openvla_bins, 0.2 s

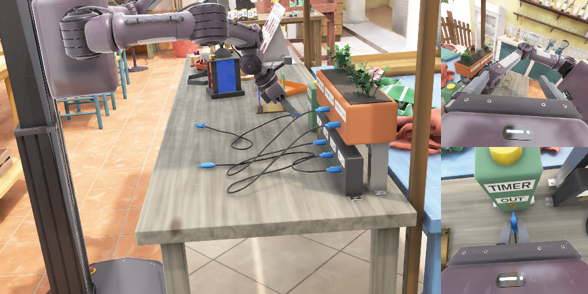R 226 -107 1578, 63 72 28, 1 36 -93, 13. L -33 -479 1549, 16 52 -84, -98 -4 -21, 110. Base. Camera 1342, -8 -93 -36

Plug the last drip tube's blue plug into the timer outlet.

135 128 127 128 128 128 0 128 128 128 128 128 128 255 128 128 128
